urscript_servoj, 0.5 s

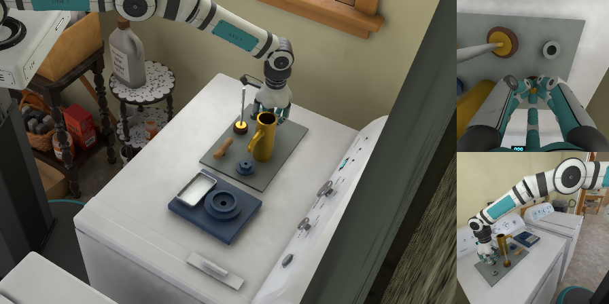R joints -13 82 38 0 59 -4, 766 165 46, 0 0 -100, 95 30 0, 7, tips 0 -11 145, 12 -4 145, 7 10 145, -7 9 145, -10 -3 145. Torso joints 918. Base. Camera 791 -1041 1190, -8 68 -73, 98 17 5
servoj([-0.2284, 1.4365, 0.6714, 0.0013, 1.0315, -0.0737])
rq_move(243)
set_thumb([0.000, -0.011, 0.145])
set_index([0.012, -0.004, 0.145])
set_middle([0.007, 0.010, 0.145])
set_ring([-0.007, 0.009, 0.145])
set_little([-0.010, -0.003, 0.145])
set_torso([0.918])
set_base([0.000, 0.000, 0.0000])

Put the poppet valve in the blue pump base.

servoj([-0.2243, 1.2780, 0.8076, 0.0000, 1.0545, -0.1697])
rq_move(218)
set_thumb([0.000, 0.012, 0.127])
set_index([-0.022, 0.007, 0.115])
set_middle([-0.013, -0.019, 0.115])
set_ring([0.013, -0.019, 0.115])
set_little([0.023, 0.008, 0.114])
set_base([0.000, 0.000, 0.0001])
